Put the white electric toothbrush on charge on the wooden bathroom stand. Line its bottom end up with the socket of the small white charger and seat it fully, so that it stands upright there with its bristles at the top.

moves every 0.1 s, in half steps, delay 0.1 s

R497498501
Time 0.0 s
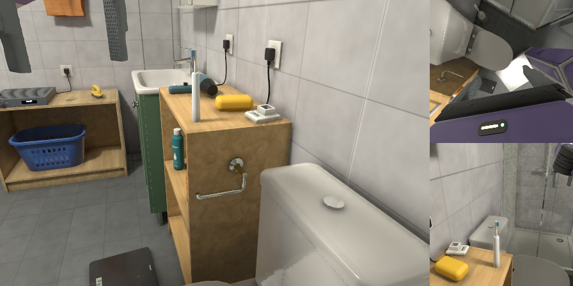C523 R461512336500600499444499417110e441465417

R498500506499498497500
R499502519501494496500
R503506538500488493500
R505512559499480487500e501510566
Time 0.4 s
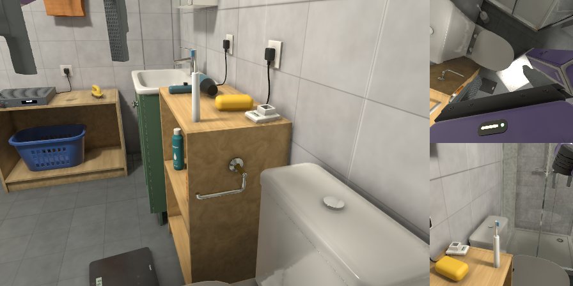C523 R461513339502600499447501415110e441464419

R506518579499474484500e497512585
R507520592498470482496e487502600
R509522601499468480500e479496602
R508524605499468480492e473498600
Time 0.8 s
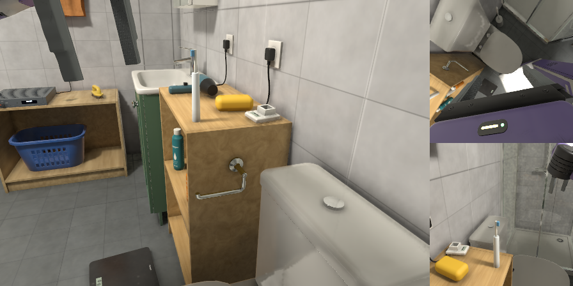C523 R463518357515599500466505406110e440465437

R507524607501470481500e468500597
R507524607500470483496
R509524608500470483500
R508524609500472483497
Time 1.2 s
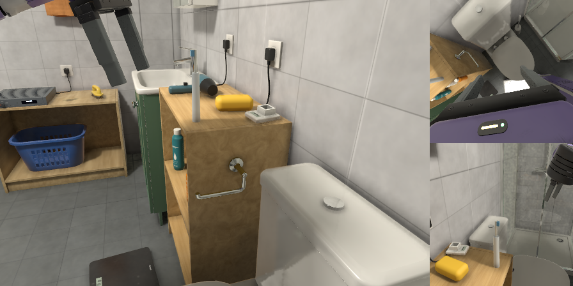C523 R466524380529596504490507401098e433465459

R508524609500474483500
R508524609500474483496e448518580
R506524608500474486500
R506524608500476486496
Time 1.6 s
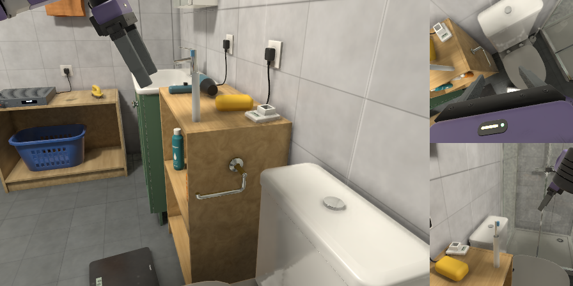C523 R468529404540591510511506401091e422468478

R506524608500478486500
R506522608499480487497
R506522608501482488500
R506524608501482488496
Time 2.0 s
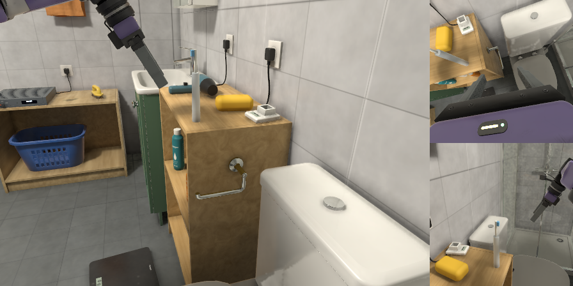C523 R469535428547587516527503404084e407473494

R507524607500484490500
R506524608501486491500
R506524608500488493500
R506524605500490493500
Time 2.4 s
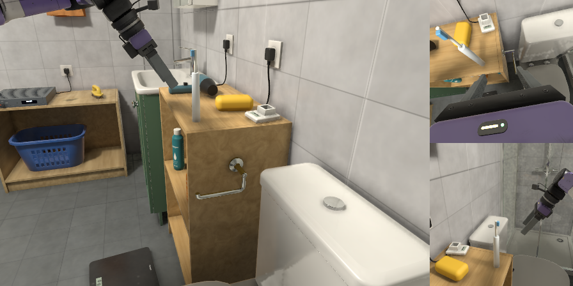C523 R471541452551583522538501407080e390480506

R504524600501492496500
R504520590
R503516570501498498500
R502510547
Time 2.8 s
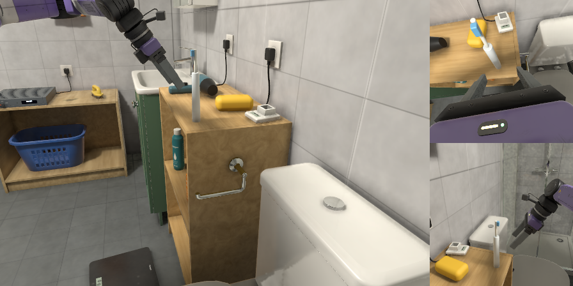C523 R472546473552582524542500409080e375487513

R500504524
R500500510
hold
hold
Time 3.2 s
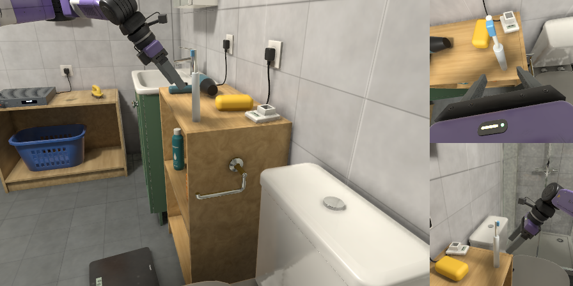C523 R473548478552582524542500409080e370489514

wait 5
R499496497
R499494497
hold
hold
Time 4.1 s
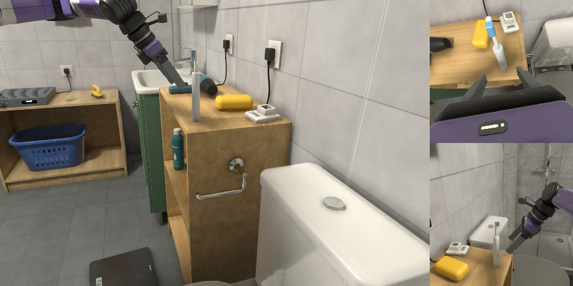C523 R473547478552582524542500409080e370488514

R501498498
R509502501
R522506507500500500491
R541512514
R555518518500500500480
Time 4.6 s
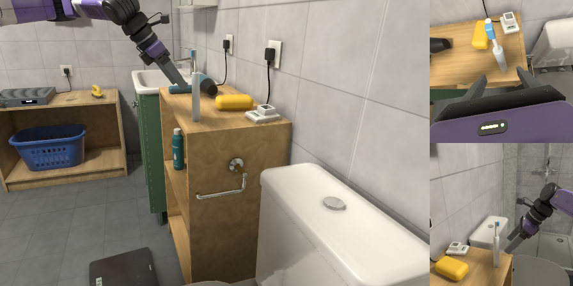C523 R475548479552582524542500409080e372489514

R557518519
R549516517500500500490
R534510511
R520506506
